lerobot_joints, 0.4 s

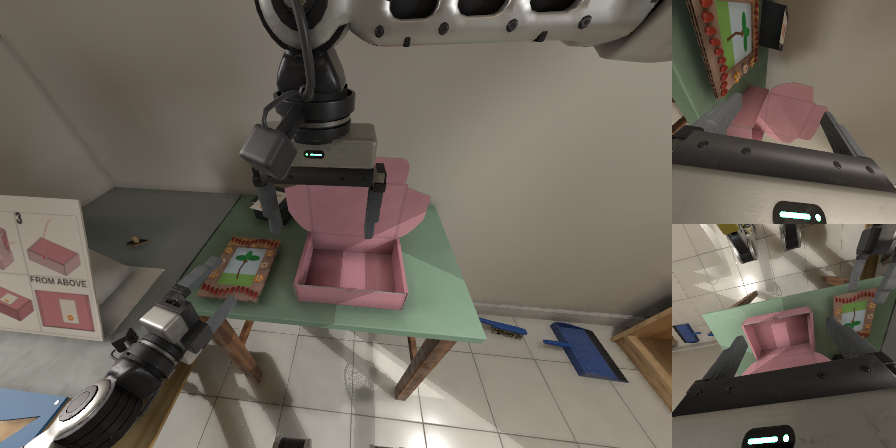R joints 119 9 -93 98 -61 88 -92, 340 39 314, 0 0 -100, 0 100 0, 110. L joints -46 32 5 135 135 5 -21, 357 243 132, 96 -25 -9, 8 -4 100, 110. Torso joints 375. Base. Head 4 41. Camera 124 6 506, 75 5 -66, 7 -100 0
{"right_j1.pos": 119.3, "right_j2.pos": 8.9, "right_j3.pos": -93.1, "right_j4.pos": 97.7, "right_j5.pos": -61.1, "right_j6.pos": 87.9, "right_j7.pos": -92.5, "right_grip.pos": 100, "left_j1.pos": -45.7, "left_j2.pos": 31.8, "left_j3.pos": 4.5, "left_j4.pos": 135.0, "left_j5.pos": 135.0, "left_j6.pos": 4.6, "left_j7.pos": -20.7, "left_grip.pos": 100, "t1.pos": 374.7, "forward.pos": 0.0, "left.pos": 0.0, "turn_left.pos": 0.0, "pan.pos": 3.9, "tilt.pos": 41.2}

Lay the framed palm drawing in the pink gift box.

{"right_j1.pos": 119.4, "right_j2.pos": 8.8, "right_j3.pos": -93.0, "right_j4.pos": 97.6, "right_j5.pos": -61.0, "right_j6.pos": 88.0, "right_j7.pos": -92.5, "right_grip.pos": 100, "left_j1.pos": -51.5, "left_j2.pos": 25.2, "left_j3.pos": 6.7, "left_j4.pos": 135.4, "left_j5.pos": 133.1, "left_j6.pos": 11.6, "left_j7.pos": -20.5, "left_grip.pos": 100, "t1.pos": 373.7, "forward.pos": 0.0, "left.pos": 0.0, "turn_left.pos": 0.0, "pan.pos": 4.0, "tilt.pos": 41.2}
